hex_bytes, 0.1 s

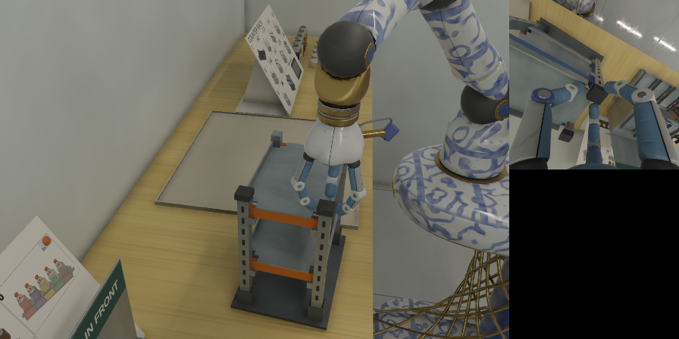R 116 467 620, -1 100 1, -28 1 -96, 36, tips 0 -26 146, 23 13 147, -23 13 147. Base. Camera 749, 0 55 84, 100 0 0

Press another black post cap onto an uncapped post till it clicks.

7F37D677D803802839B7B800800800800800800800800800800800800
